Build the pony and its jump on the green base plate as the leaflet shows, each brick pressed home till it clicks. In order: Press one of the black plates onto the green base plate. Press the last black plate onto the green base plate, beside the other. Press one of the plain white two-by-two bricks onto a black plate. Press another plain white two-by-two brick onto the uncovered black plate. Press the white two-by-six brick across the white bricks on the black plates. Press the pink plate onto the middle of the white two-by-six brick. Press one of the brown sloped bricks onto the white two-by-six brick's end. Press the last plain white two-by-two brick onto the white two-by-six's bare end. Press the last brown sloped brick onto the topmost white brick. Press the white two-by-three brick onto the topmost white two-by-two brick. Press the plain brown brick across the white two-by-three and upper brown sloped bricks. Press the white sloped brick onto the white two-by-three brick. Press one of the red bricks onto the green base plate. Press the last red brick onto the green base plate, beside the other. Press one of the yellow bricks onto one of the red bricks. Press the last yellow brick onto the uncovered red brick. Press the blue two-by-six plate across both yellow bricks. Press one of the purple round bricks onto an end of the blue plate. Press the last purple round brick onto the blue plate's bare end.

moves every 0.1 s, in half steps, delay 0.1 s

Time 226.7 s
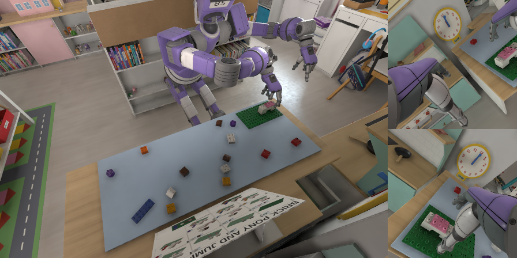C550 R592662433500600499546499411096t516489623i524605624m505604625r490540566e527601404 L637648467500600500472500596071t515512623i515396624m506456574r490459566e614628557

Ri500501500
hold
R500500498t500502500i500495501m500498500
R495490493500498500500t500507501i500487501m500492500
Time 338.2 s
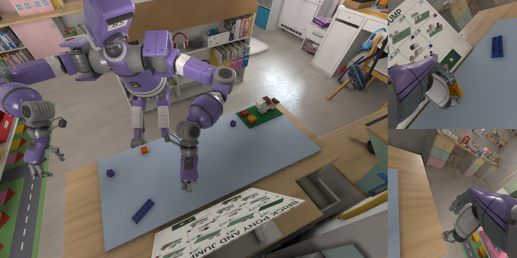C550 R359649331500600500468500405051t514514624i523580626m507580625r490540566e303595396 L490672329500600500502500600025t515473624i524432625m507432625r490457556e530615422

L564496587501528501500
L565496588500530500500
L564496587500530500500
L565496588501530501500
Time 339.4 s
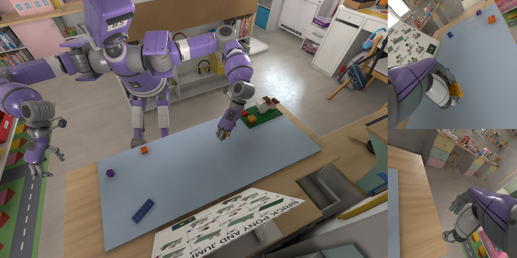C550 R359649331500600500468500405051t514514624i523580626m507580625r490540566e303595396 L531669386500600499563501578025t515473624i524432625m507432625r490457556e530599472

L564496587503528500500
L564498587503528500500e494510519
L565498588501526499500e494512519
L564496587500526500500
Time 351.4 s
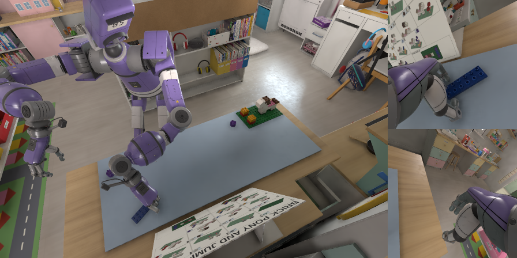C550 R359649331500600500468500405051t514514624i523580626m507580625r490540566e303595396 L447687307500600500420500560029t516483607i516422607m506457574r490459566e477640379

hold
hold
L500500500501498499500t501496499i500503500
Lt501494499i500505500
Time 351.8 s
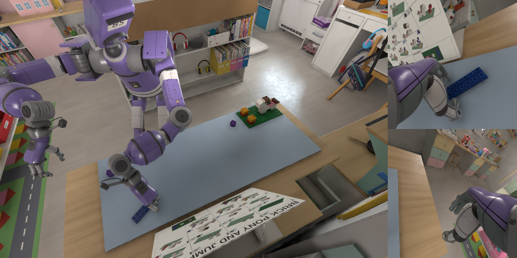C550 R359649331500600500468500405051t514514624i523580626m507580625r490540566e303595396 L447686307500600500420500560028t516482607i516423607m506457574r490459566e477640379

Lt501495500
Li500505500
Li500505500
Lt500499500i501505500
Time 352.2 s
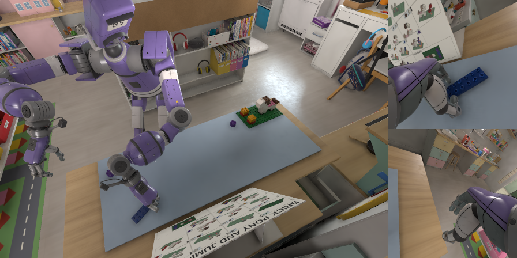C550 R359649331500600500468500405051t514514624i523580626m507580625r490540566e303595396 L447686307500600501420500559019t517477607i517430607m506457574r490459566e477640379

Lt499504500i500505500
Li500505500
Li501505500
Lt500499500i500501500
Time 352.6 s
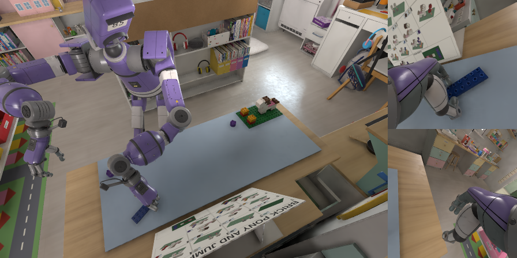C550 R359649331500600500468500405051t514514624i523580626m507580625r490540566e303595396 L447686307500600500420500560020t516481607i518435608m506457574r490459566e477640379

Lt500496499i500501499
Lt500494499i500503499m500500497r500500497
Lt501494499i501504498
Lt501499501i500501501m500500501r500500501
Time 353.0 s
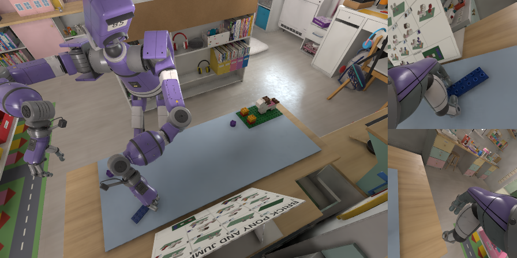C550 R359649331500600500468500405051t514514624i523580626m507580625r490540566e303595396 L447686307500600501420500560013t516475606i518438607m506457571r490459563e477640379

Lt501496500i500503501
Lt501496500i500503501
L500500500t500495500i500504500
Lt500501500i501505500
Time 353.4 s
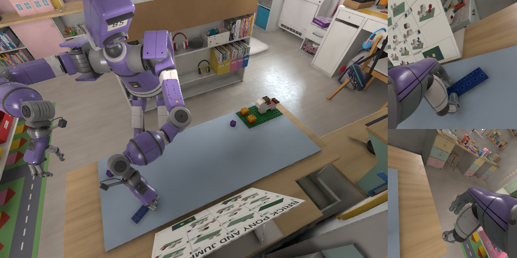C550 R359649331500600500468500405051t514514624i523580626m507580625r490540566e303595396 L447686307500600500420500560008t517472607i518440608m506457574r490459566e477640379

L500502500499500501500t500499499i500501499
L500502500t500496498i500503498m500500499r500500499
Lt501492497i501504497m500500497r500500497
Li501506497
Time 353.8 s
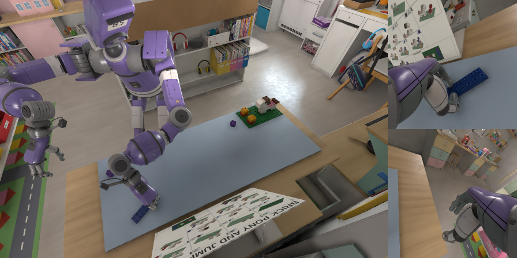C550 R359649331500600500468500405051t514514624i523580626m507580625r490540566e303595396 L447686307500600500420500560008t518471607i518439608m506457572r490459565e477640379

Lt500494497m500500497r500500497
Lm500500497r500500497
Lm500500497
Lm500500497r500500497
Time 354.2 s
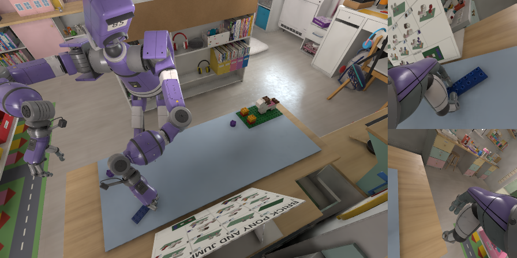C550 R359649331500600500468500405051t514514624i523580626m507580625r490540566e303595396 L447686307500600500420500560007t518470607i518439608m506457568r490459561e477640379

L503498500
L504480501500504500500m500500497r500499497
L509460508500508500500t500496497i501507497m500500497
L532456527500516500500t500498498i501505498m500499498r500499498
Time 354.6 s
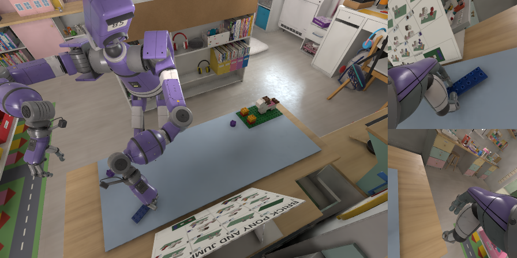C550 R359649331500600500468500405051t514514624i523580626m507580625r490540566e303595396 L448682308500600500421500562007t518470607i518439609m506457565r490459557e480639379

L555462549500524500500t500499498i501504498m500499500r500499500
L574476564500532500500m500499501e614492560
L580486569500536500500t500498498i501505497r500500501e620482574
L583492572501538501500i501506497
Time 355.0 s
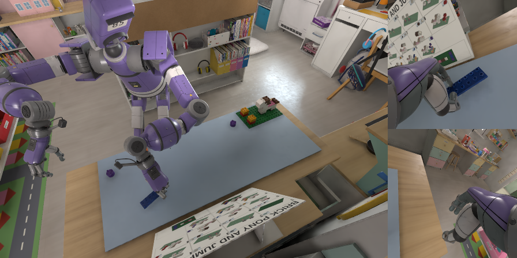C550 R360649331500600500468500405051t514514624i523580626m507580625r490540566e303595396 L463676320500600499437501578008t518470607i518439608m506456565r490458557e503637391

L580492572501538501500t500496498m500500499r500500499
L579492571503538500500i501507497m500500498r500499499
L580492569503538500500t500495497i502508496
L577492567500540500500r500499499
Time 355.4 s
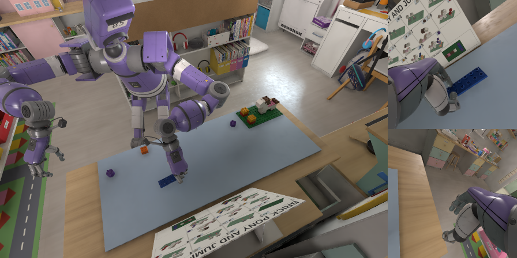C550 R359649331500600500468500405051t514514624i523580626m507580625r490540566e303595396 L480674336500600500462500592008t518470607i518439609m506455563r490457557e524628413

L573492565500540500500
L574492567501538501500i501508496
L574492564501538501500
L573494563501538501500
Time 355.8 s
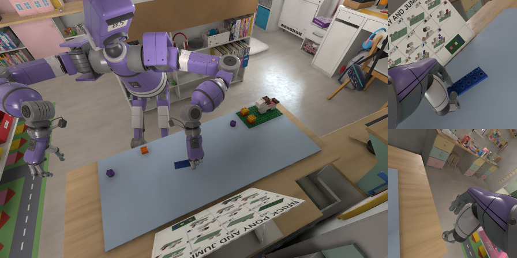C550 R359649331500600500468500405051t514514624i523580626m507580625r490540566e303595396 L496672350500600500490500600008t518470607i518439609m506456563r490457556e534609437

L569494561501538501500
L570494560501538501500e494422571
L568494556501534501500e489440556
L564492552499532501500e489458547
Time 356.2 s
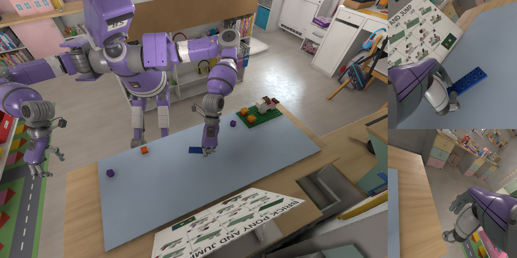C550 R359649331500600500468500405051t514514624i523580626m507580625r490540566e303595396 L510671363500600500518500598008t518470607i518439609m506456563r490457556e533592452

L564494552500532500500e492486550
L564494552500532500500e495510550
L566494559501536501500
L570492563501540501500
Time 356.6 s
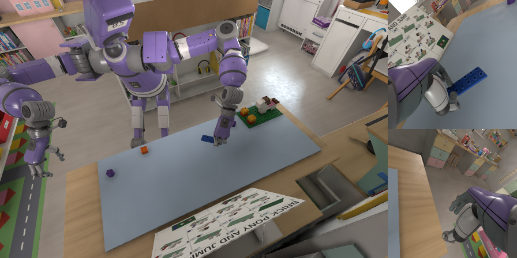C550 R359649331500600500468500405051t514514624i523580626m507580625r490540566e303595396 L524670375500600500541500591008t518470607i518439609m506456563r490457556e531592463

L573492565501542501500
L574492567500540500500
L576494568501540499500t499496497
L580494569501540499500
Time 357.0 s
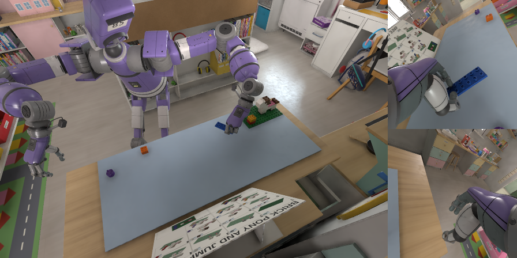C550 R359649331500600500468500405051t514514624i523580626m507580625r490540566e303595396 L541668389500600500566501575008t518470607i518439609m506456563r490457556e530596468

L582492571503540500500
L582492571503538500500
L579496568503536500500
L572502564504532498500
